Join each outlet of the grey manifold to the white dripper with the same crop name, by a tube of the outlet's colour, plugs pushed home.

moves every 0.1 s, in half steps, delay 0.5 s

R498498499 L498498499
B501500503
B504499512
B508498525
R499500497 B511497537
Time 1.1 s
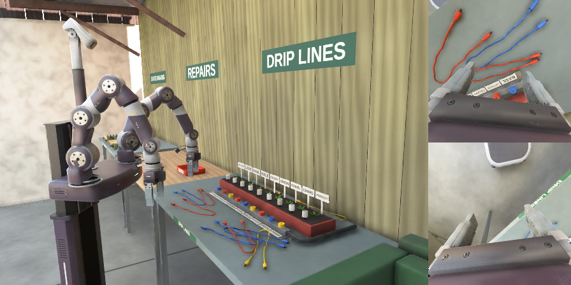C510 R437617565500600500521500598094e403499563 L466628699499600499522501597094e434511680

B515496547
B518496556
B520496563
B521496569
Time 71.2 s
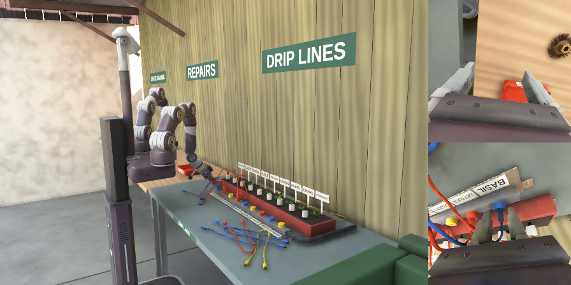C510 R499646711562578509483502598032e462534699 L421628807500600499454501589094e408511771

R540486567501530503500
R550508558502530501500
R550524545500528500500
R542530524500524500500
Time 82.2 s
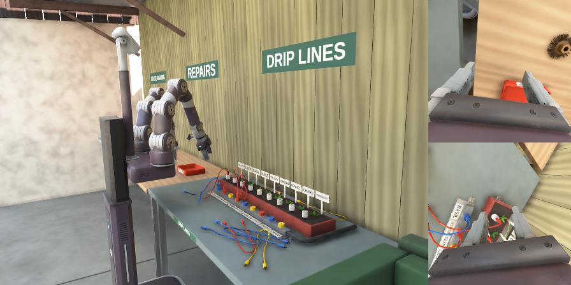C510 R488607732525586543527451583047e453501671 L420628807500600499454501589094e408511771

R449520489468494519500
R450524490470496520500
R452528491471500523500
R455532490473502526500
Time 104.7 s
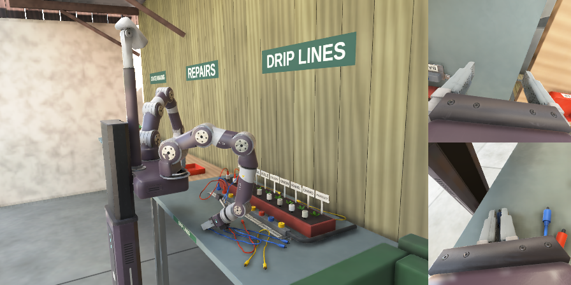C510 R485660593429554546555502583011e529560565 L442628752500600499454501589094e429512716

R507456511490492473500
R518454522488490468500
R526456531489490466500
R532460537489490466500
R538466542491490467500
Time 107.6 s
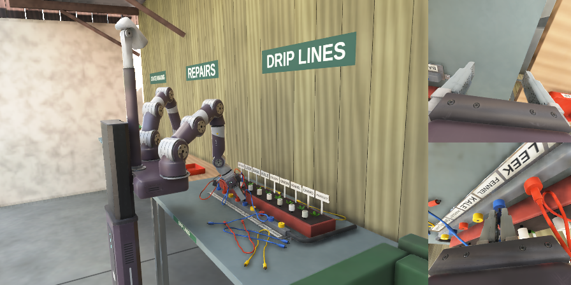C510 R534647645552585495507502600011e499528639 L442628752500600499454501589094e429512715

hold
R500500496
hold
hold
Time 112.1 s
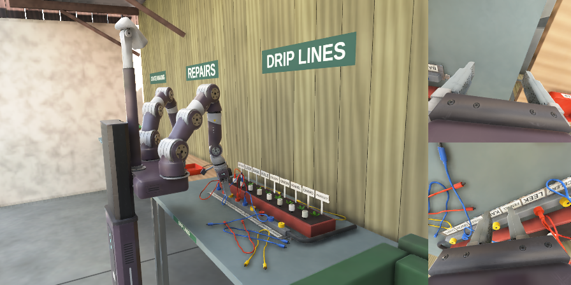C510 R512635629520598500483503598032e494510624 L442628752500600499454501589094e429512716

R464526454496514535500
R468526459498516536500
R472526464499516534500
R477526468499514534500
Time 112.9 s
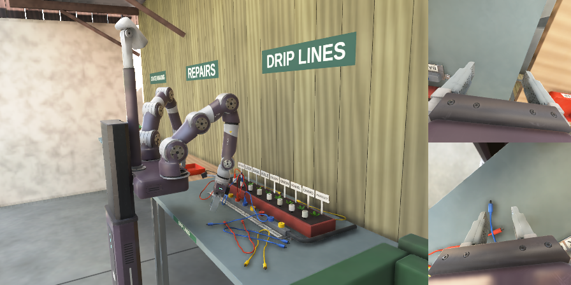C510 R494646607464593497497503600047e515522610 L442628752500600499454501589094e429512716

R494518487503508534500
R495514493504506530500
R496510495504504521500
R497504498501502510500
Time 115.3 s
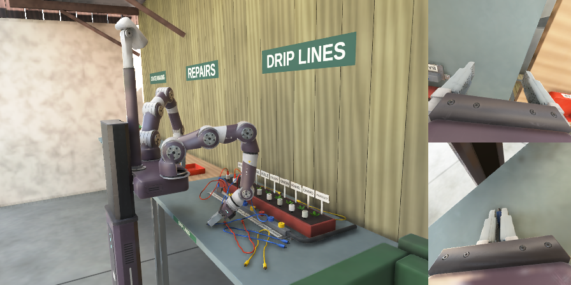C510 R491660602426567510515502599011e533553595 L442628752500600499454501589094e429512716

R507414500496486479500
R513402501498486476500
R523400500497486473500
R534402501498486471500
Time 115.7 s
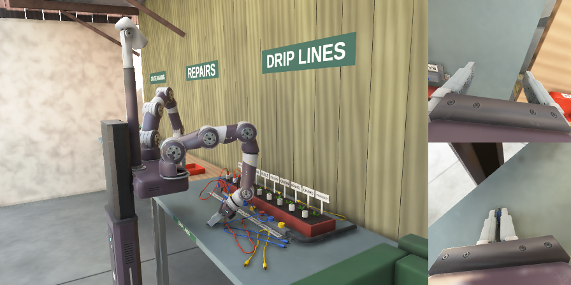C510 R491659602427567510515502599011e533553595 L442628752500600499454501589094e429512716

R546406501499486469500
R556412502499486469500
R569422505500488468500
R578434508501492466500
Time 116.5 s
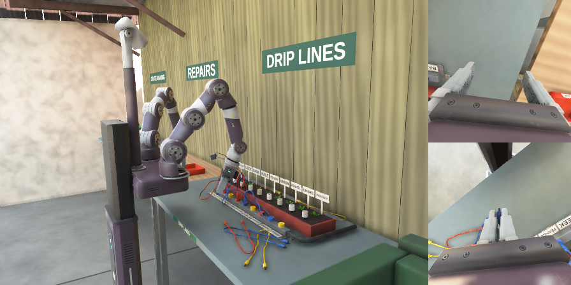C510 R504621603461592496496503600011e504506598 L442627752500600499454501589094e429512716

R607496515507496463500
R607506518509496464500
R605520518509496464500
R597530516507496463500
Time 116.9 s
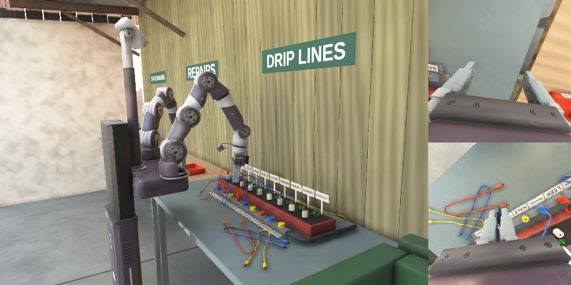C510 R525610606488599497491502600011e493498595 L442628752500600499454501589094e429512716

R574530512506498469500
R551528508505498475500
R541526505503498479500
R538526506504498481500
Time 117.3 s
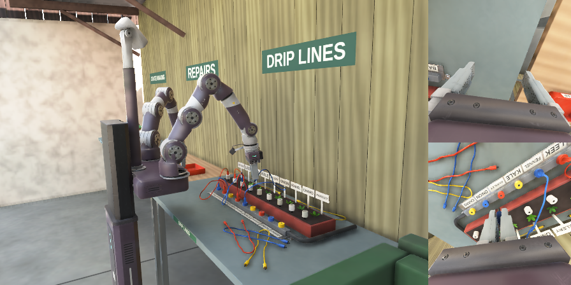C510 R548610610514599503488499599011e496500595 L442627752500600499454501589094e429512716

R529524505503498483500
R520524502502498485500
R513524501499498486500
R511522501498500487500e470554497 Le506488513
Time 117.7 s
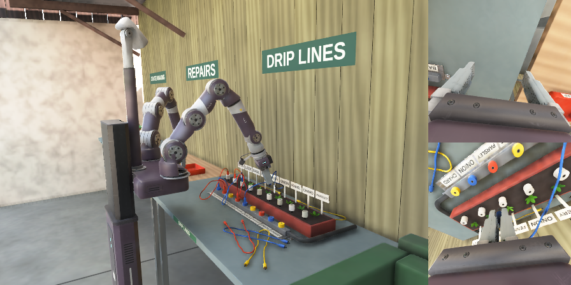C510 R563617613534594507486498599011e504506597 L442627752500600499454501589094e429512716

R507530500500500488500
R511528501500498488500
R512534500498498487500
R510542499498498483500
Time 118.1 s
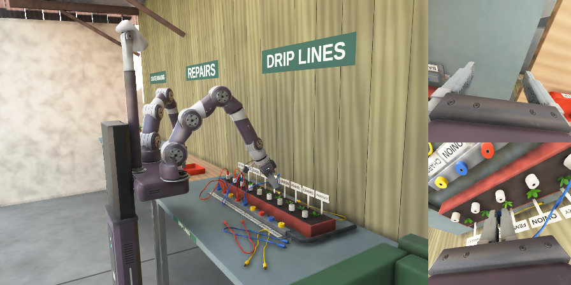C510 R570622615544589511483497598011e507513597 L442627752500600499454501589094e428513714

R504536498499498486500
R498518496500498493500
R497506498
hold
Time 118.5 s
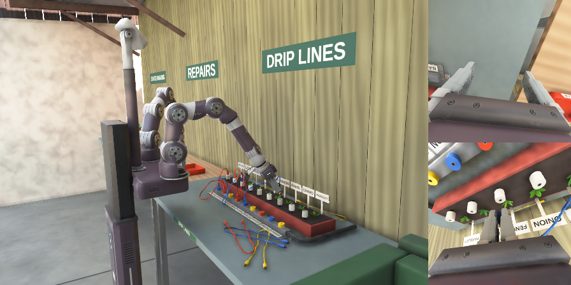C510 R573628616552585511482499598011e500525596 L442628752500600499454501589094e429512716

hold
hold
hold
R497498498
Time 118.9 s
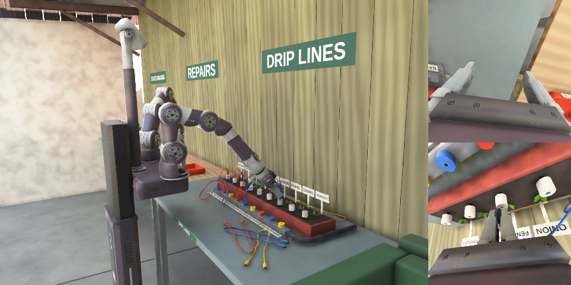C510 R575634616559580511480501598011e493539595 L442627752500600499454501589094e429511716

hold
hold
hold
R501498503502500497500e499502502 Le502500501
R502498508503500495500e496506502 Le503500502
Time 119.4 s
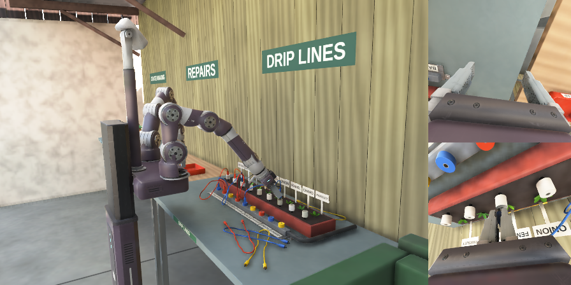C510 R575634616559580511480501598011e493539595 L442628752500600499454501589094e429512716

R500502507e499506502
R497506501503500499500e503504502
R497510498e504506500
R497514498499500502500e503510502 Le502500501
R497512498
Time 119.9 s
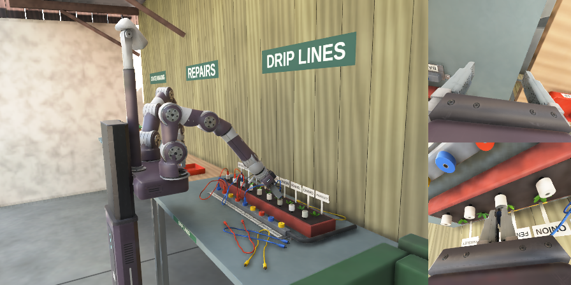C510 R575634616559580511480501598011e493539595 L442627752500600499454501589094e429511716

hold
R498508496501500503500
hold
R498510496
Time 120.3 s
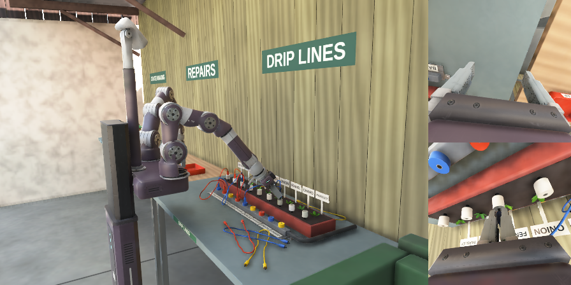C510 R575635617561579512480500598011e493541595 L442628752500600499454501589094e429511716

R495516497500500504500
R495524497
R495530497499500506500
R495528497
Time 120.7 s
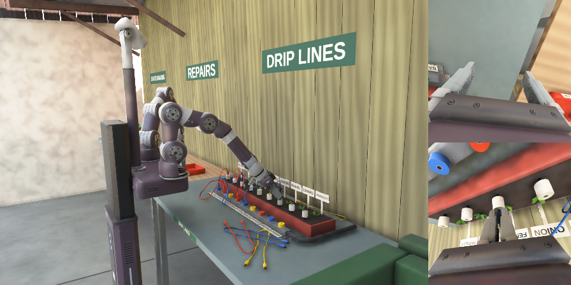C510 R575635617561579512481500598011e493541595 L442628752500600499454501589094e429511716

R493526496
hold
hold
hold
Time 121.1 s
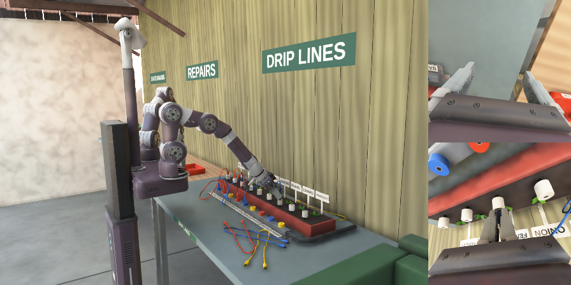C510 R575636617560579512481500598011e493542595 L441628752500600499454501589094e429511716

R497514498500500504500
R498504499499500502500
R499498497
R501494498500498500500
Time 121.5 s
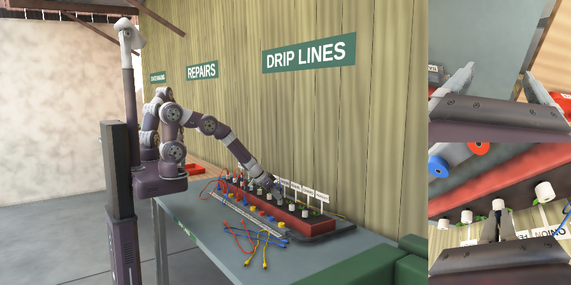C510 R575637617561578512481500598011e493543595 L441628752500600499454501589094e429511716

R501498498
R499500497501500498521
hold
hold
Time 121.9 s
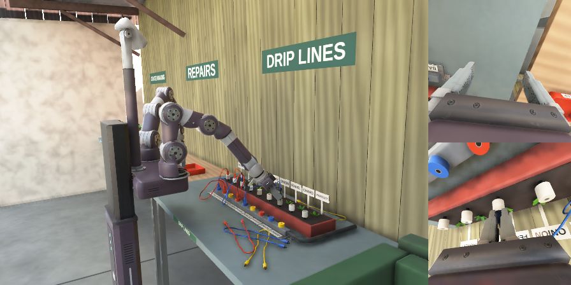C510 R575637617561579512481500598011e492543595 L442628752500600499454501589094e429511716

R498498499
hold
hold
hold
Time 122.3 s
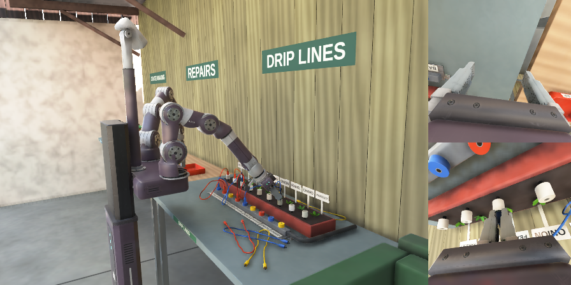C510 R575637617560579512480500598012e493542595 L441627752500600499454501589094e429511716

hold
hold
R482472495497504505500
R460444489493510512500
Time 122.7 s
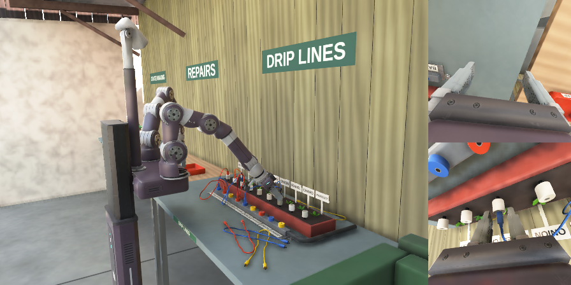C510 R575637617560579512480500598032e493542595 L442627752500600499454501589094e429511716

R436436479490514517500
R415442472487516523500
R402454467485516526500
R395466463485516531500
R391480461486516533500
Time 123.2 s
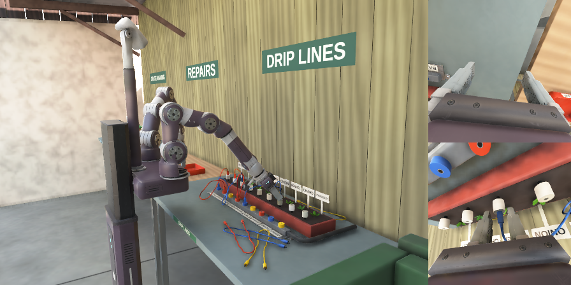C510 R573635617559580511481501598032e493539596 L442628752500600499454501589094e429511716

R393490462487516534515
R400500466489518535500
R407506470491518536500
R416512473492520534500
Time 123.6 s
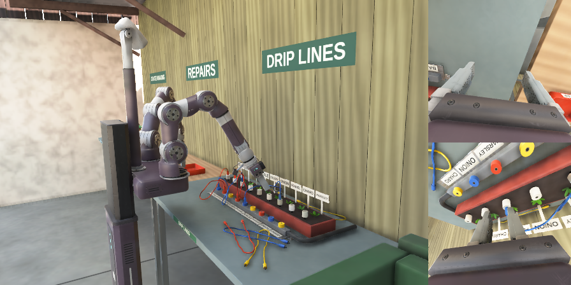C510 R556622612547588497492507599032e491515598 L442628752500600499454501589094e429511716

R425516478495520534500
R435518481497522533500
R444520484500524532500
R453522489503526532500
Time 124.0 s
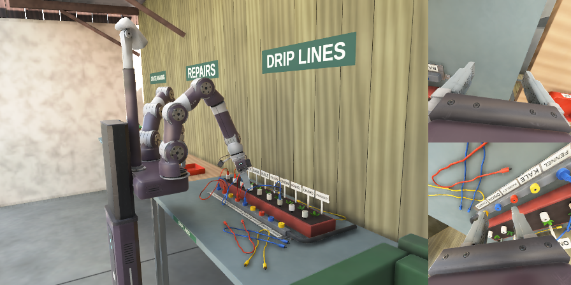C510 R534619604524596484501516599047e489503599 L442628752500600499454501589094e429511716

R458524492504526530500
R465524494507526527500
R472524496508528526500
R476526498509528524500
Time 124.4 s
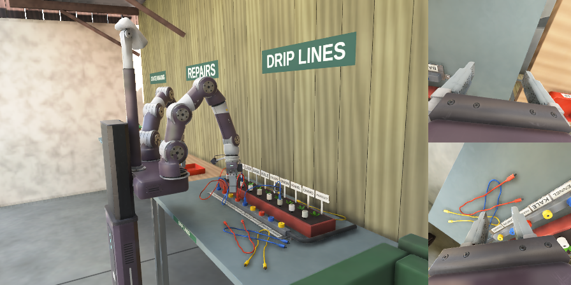C510 R517622599497598478512522597047e492503600 L442628752500600499454501589094e429511716

R481528501511528520500
R486528501514528520500
R489526503514530520500
R494526503513530517500
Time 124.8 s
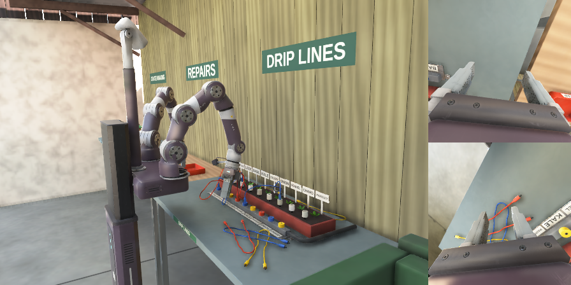C510 R509627598472595484526523594047e501509598 L442628752500600499454501589094e429511716

R495528504515530513500
R497528505518530513500
R499528506519530511500
R501528505518532508500
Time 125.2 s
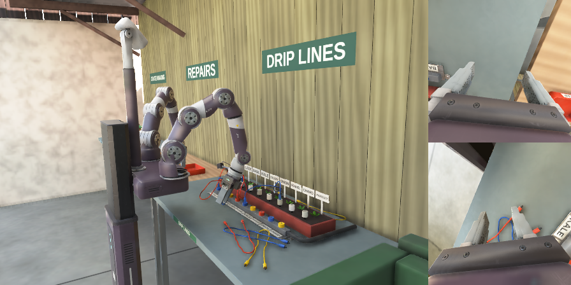C510 R504634598454589500542522588047e511517593 L442628752500600499454501589094e429511716

R503526506518532508500
R504526505519532506500
R506528506519532504500
R506528506518532501500
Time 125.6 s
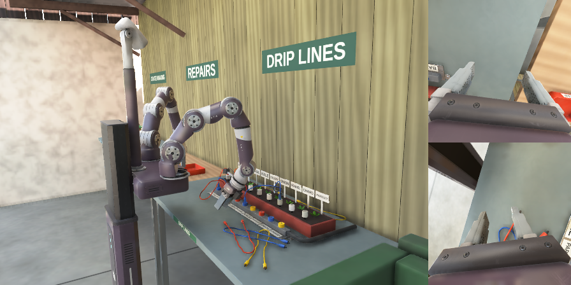C510 R504640599446581522559518579047e519526585 L442628752500600499454501589094e429511716

R504524505518534501500
R505524503519534499500
R503522502515532497500
R502518501511528497500
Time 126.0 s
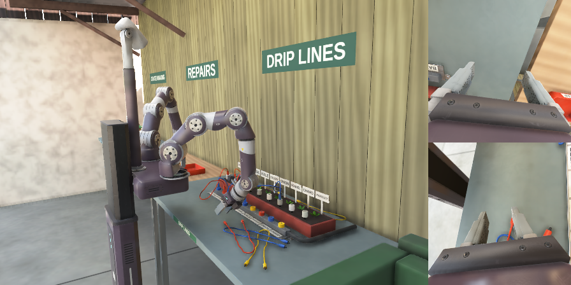C510 R505646601449572546576512564047e524537574 L442627752500600499454501589094e429511716

R502512501509522496500
R500506500
hold
R498498499500500500500
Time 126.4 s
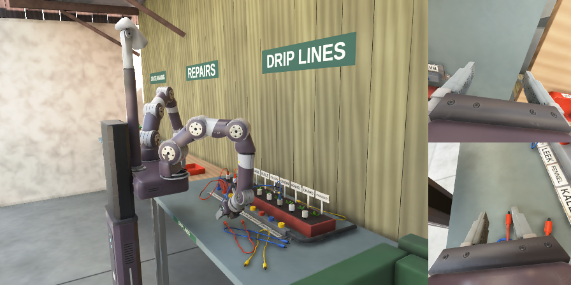C510 R506653602462563568589506544047e524547563 L442627752500600499454501589094e429511716

hold
R497500501500500500478
R503508506
R511514513
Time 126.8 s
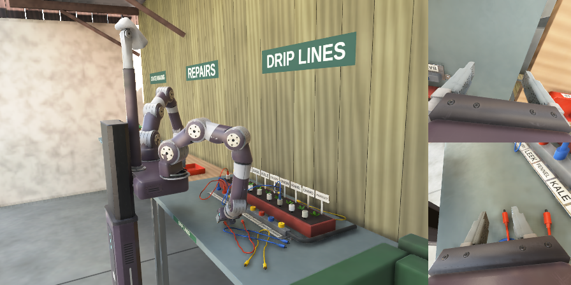C510 R507656602475559577595501530047e522553556 L442627752500600499454501589094e429511716

R507518511
R501520503
hold
R497504498
R498504499498500499475
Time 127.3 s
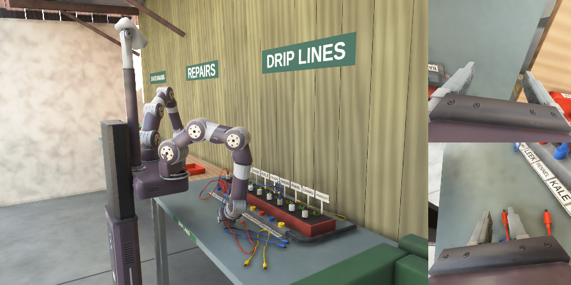C510 R507657603475559577595502530024e523554557 L442627752500600499454501589094e429511716

hold
R494504499499500502500
hold
hold
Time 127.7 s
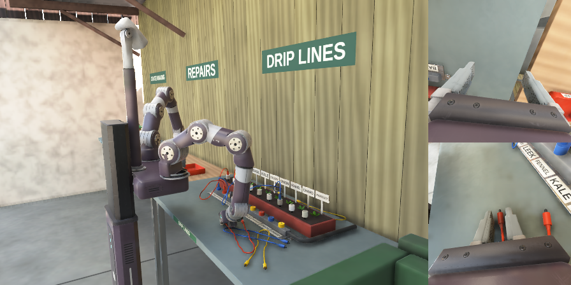C510 R508660605475558577595501530025e524557558 L442627752500600499454501589094e429511716

hold
hold
R494488499491494495500
R497472501482490487500e502440529 Le498500499
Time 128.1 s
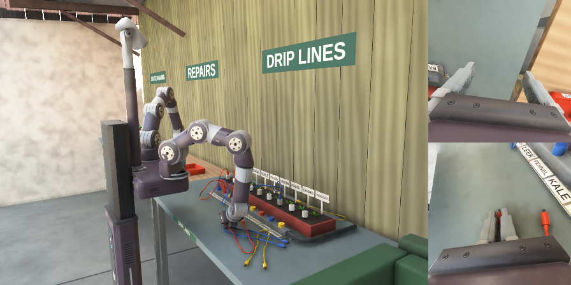C510 R509660605476558578596500530011e524557558 L442628752500600499454501589094e429511716

R505460503479486481500
R511458504478484478500
R519458504476484477500
R521462503476484477500
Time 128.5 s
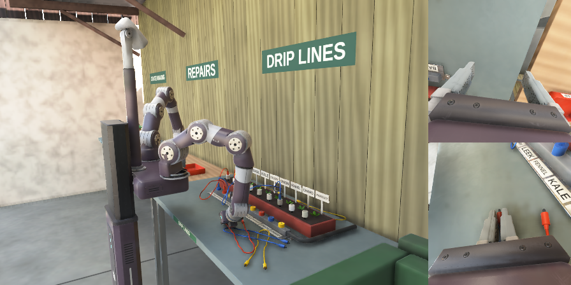C510 R509660605476559577595500530011e524558558 L442628752500600499454501589094e429511716

R525466505476484477500
R529470505476484477500
R534474505476484477500
R538476506476484477500
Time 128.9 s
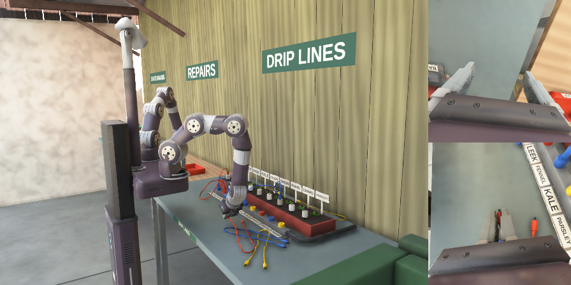C510 R511651605479575563591492541011e522542566 L442627752500600499454501589094e429511716

R541480505476484477500
R541484505477484475500
R543486506477484475500
R543488506476484477500
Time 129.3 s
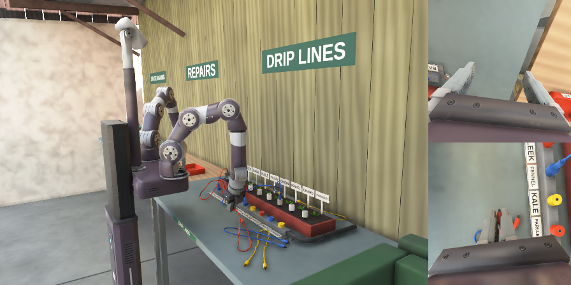C510 R517644606486588545583485554011e516527578 L442627752500600499454501589094e429511716

R544494504476484477500
R544496504475484474500
R541498505475484474500
R541500505476484477500
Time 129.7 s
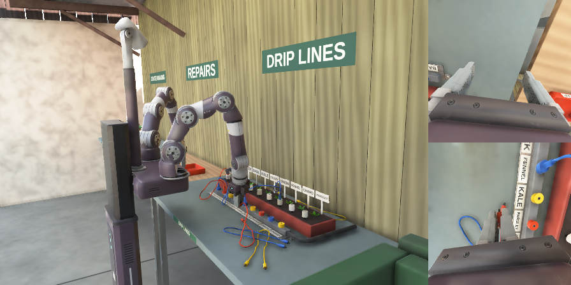C510 R526640608499596527572482567011e511519588 L442628752500600499454501589094e429511716

R539506504476484477500
R536508505475484474500
R533510503475484474500
R529512502477484475500
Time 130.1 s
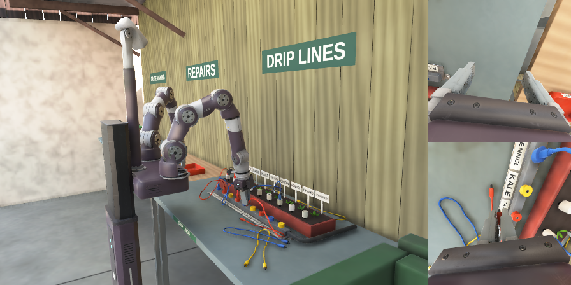C510 R536639610514598510560483578011e508517597 L442628752500600499454501589094e429511716

R524516502477484475500
R521518500476484477500
R514516499480486482500
R505514499486490485500
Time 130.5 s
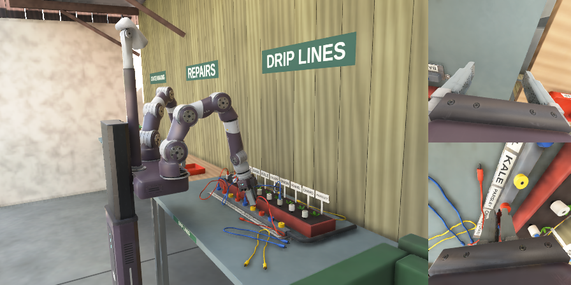C510 R545641611532595494547490588011e506520604 L442628752500600499454501589094e429511716

R501508498
hold
R498500496500500500500
hold
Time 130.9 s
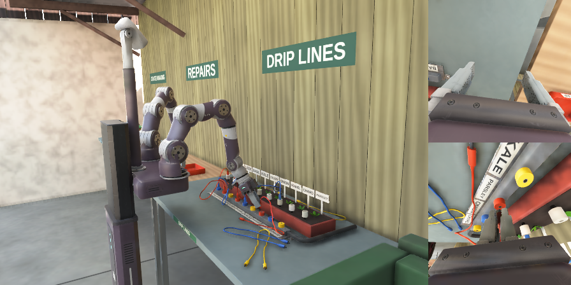C510 R550645612549586483535499594011e506528611 L442628752500600499454501589094e429511716

R498498499
hold
hold
R499500497499500497500
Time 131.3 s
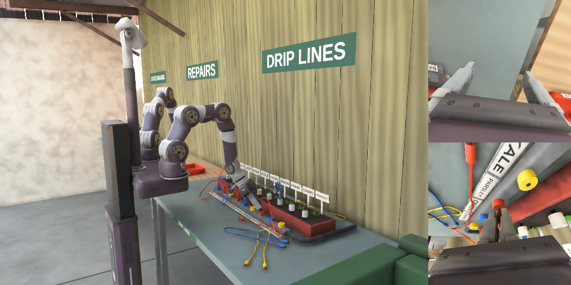C510 R551646612554582481532501595011e506532614 L442628752500600499454501589094e429511716

R502502497
R502506497
R502508497
R499508497
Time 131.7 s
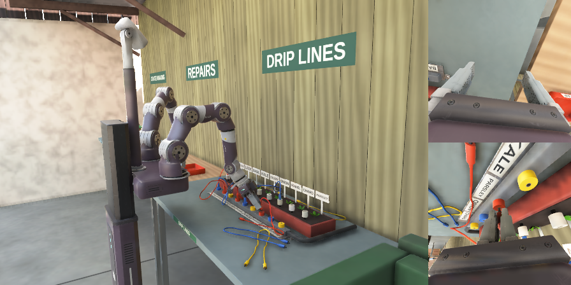C510 R551646612554582481532501595011e506532614 L442628752500600499454501589094e429511716

R498510496
R498510496501500503500
hold
hold
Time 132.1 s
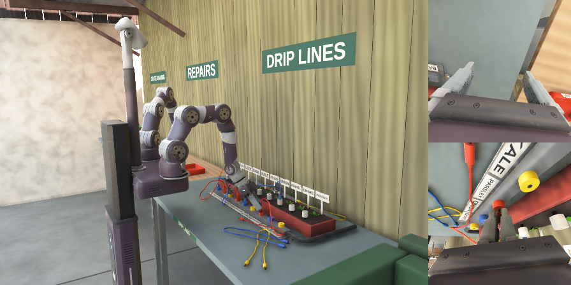C510 R551647612555582480532501595011e506533614 L442628752500600499454501589094e429511716

R496514495
R494520494501500505500
R494524494
R493528492
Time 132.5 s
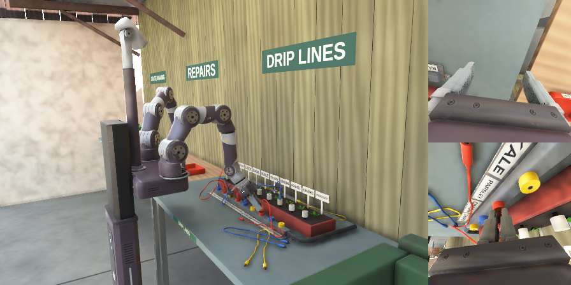C510 R552648612555581481532501595011e507534614 L442628752500600499454501589094e429511716

hold
hold
hold
R494512494500500504500
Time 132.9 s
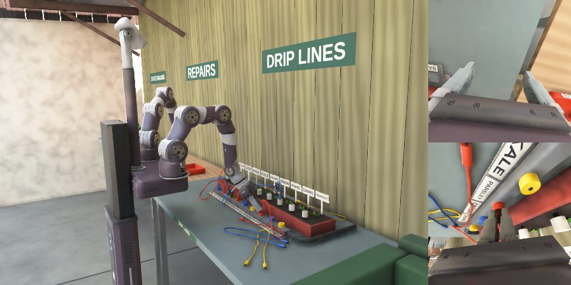C510 R552649612555581481532501595011e507535614 L441628752500600499454501589094e429511716

R498504496499500502500
R497498498
R498496499
R497498498
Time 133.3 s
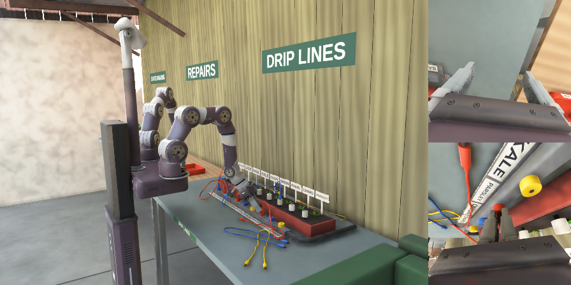C510 R552650612556581481532501595011e507536614 L441628752500600499454501589094e429511716

R498500496500500500521
hold
hold
hold
